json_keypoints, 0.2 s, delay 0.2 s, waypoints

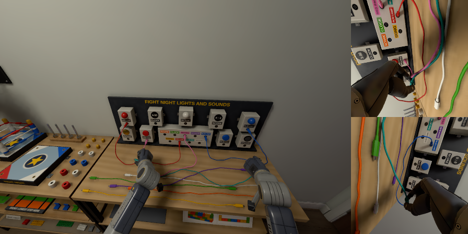R 518 -362 97, 42 -74 -53, 85 53 -7, 2, tips 14 34 125, 16 57 126, 7 45 64, -10 42 57, -22 41 52. L 545 244 65, 29 77 -56, -94 33 -3, 1, tips 14 -36 125, 16 -59 126, 7 -45 64, -10 -42 57, -22 -41 52. Base. Camera 122 7 627, 84 7 -54, 8 -100 0
{"right": {"points": [468.2, -273.2, 159.9, 509.0, -367.9, 97.6, 527.6, -356.4, 96.1], "thumb": [14.0, 34.0, 124.6], "index": [15.8, 57.3, 125.8], "middle": [6.5, 44.7, 64.0], "ring": [-10.1, 42.4, 57.2], "little": [-21.8, 41.1, 51.8]}, "left": {"points": [510.8, 150.7, 132.3, 535.4, 247.1, 64.4, 555.4, 240.0, 64.9], "thumb": [14.0, -35.5, 124.7], "index": [15.9, -58.7, 126.1], "middle": [6.9, -44.9, 64.5], "ring": [-10.3, -42.1, 57.2], "little": [-21.9, -41.2, 51.9]}, "base": [0.0, 0.0, 0.000]}

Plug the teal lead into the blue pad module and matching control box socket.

{"right": {"points": [454.8, -252.3, 166.5, 513.0, -341.3, 110.0, 526.8, -327.4, 105.8], "thumb": [13.9, 41.2, 122.5], "index": [16.8, 49.3, 123.8], "middle": [6.5, 44.7, 64.4], "ring": [-10.3, 42.6, 57.3], "little": [-21.1, 40.4, 51.8]}, "left": {"points": [501.7, 91.0, 140.1, 551.2, 178.5, 73.9, 567.8, 166.5, 73.5], "thumb": [15.6, -44.3, 122.3], "index": [17.0, -50.4, 123.7], "middle": [6.8, -45.0, 64.9], "ring": [-9.8, -41.7, 56.2], "little": [-21.3, -40.8, 51.7]}, "base": [0.8, 0.0, -0.001]}
